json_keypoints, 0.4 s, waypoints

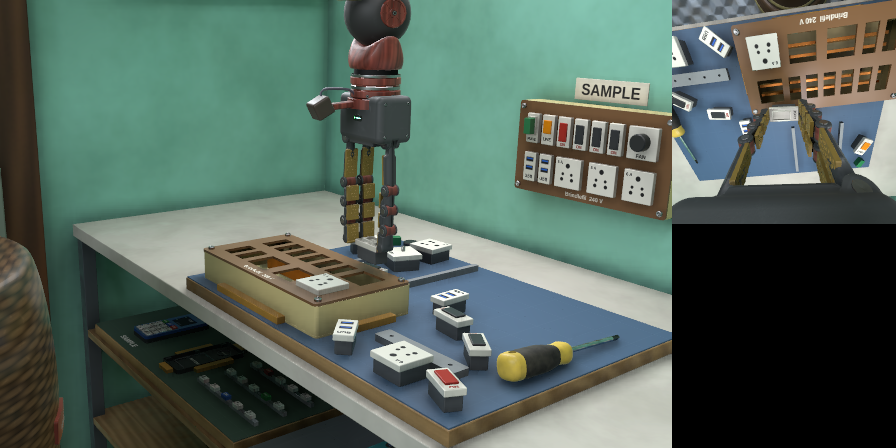R 591 128 118, 1 0 -100, -32 95 0, 47. Camera 304 -818 380, 24 94 -25, 97 -24 2
{"arm": {"points": [590.6, 128.2, 237.8, 602.1, 96.5, 117.9, 580.8, 159.6, 117.7]}}

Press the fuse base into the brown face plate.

{"arm": {"points": [541.1, 205.6, 237.7, 568.4, 194.3, 117.9, 515.5, 217.6, 117.6]}}
